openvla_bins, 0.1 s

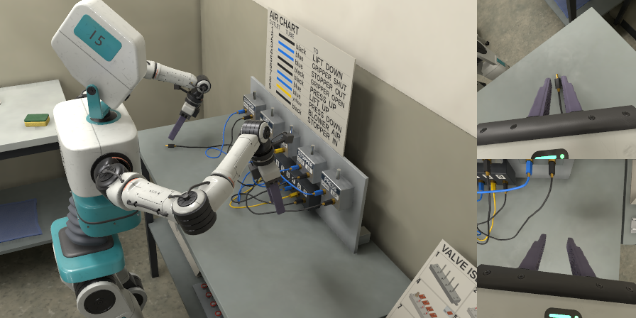R 113 130 1568, 26 78 57, 26 51 -82, 46. L -278 -99 2271, -51 79 35, 3 -38 92, 22. Base. Camera 2010, 1 -85 -52

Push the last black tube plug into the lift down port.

128 128 128 128 128 128 93 128 135 132 128 130 129 45 128 128 128
